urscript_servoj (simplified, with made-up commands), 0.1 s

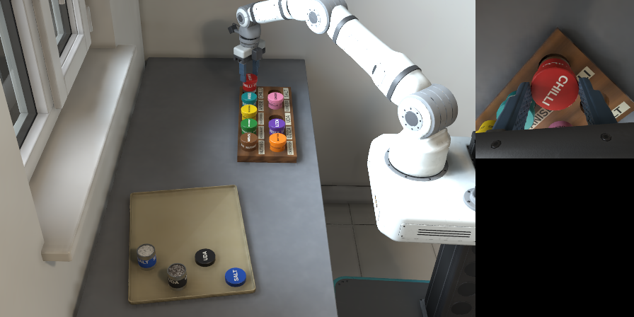R joints 50 67 50 0 63 -10, 531 -557 98, -1 0 -100, -64 -77 1, 51. Torso joints 530. Base. Camera 449 1318 1196, 5 -79 -62, -100 -7 0
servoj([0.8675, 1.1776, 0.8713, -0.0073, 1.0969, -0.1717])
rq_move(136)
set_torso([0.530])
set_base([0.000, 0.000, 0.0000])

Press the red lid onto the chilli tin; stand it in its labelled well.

servoj([0.8671, 1.1976, 0.8643, -0.0073, 1.0834, -0.1710])
rq_move(159)
set_base([0.000, 0.000, 0.0001])
